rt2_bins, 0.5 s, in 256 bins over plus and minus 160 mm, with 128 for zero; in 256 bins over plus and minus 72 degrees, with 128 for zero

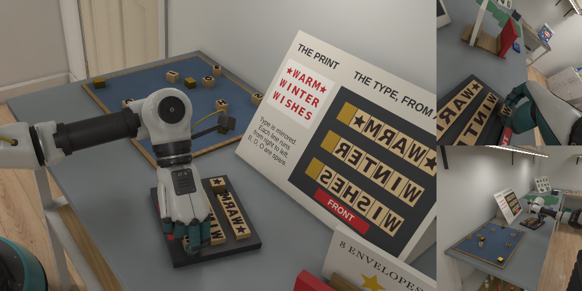R 381 -676 35, -2 0 -100, -33 -94 0, 17, tips 15 30 124, 23 62 125, 6 61 125, -10 43 56, -22 42 51. Base. Camera 47 -1083 635, 55 58 -60, 76 -65 6

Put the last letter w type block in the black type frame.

0 127 126 127 128 128 128 249 127 123 130 128 130 128 128 131 129 128 128 128 128 128 128 128 128 128
